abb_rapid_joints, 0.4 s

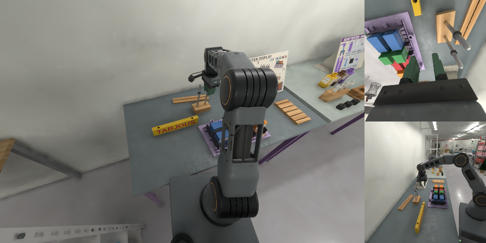R joints 6 28 82 -4 69 -107, 565 -63 246, 1 -7 -100, 97 23 -1, 32. Torso joints 549. Base. Camera 14 157 709, 61 -8 -79, -13 -99 0
MoveAbsJ [5.5,27.6,82.3,-4.4,69.1,-107.1], vmax, fine, tool0;
g_MoveTo 32.0;
Set_torso [549.1];
Set_base [0.0,0.0,0.0];

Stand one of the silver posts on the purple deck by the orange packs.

MoveAbsJ [3.3,45.2,49.0,-0.2,86.1,-106.7], vmax, fine, tool0;
